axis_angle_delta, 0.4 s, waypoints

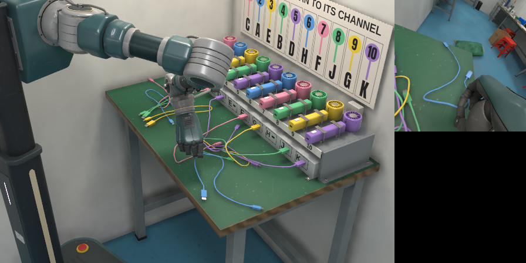R 281 -368 45, 15 -4 -99, -65 -76 -7, 0, tips 17 41 106, 19 50 107, 6 45 63, -10 43 55, -22 42 50. Base. Camera -606 -1108 892, 64 54 -55, 64 -76 0

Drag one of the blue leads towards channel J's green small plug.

position: 0.9 1.9 -3.1; rotation: 0.86 0.25 0.44 0.2; thumb: 0.2 0.9 -0.5; index: 0.2 -0.9 -0.6; middle: 0.0 0.0 0.0; ring: 0.0 0.0 0.0; little: 0.0 0.0 0.0
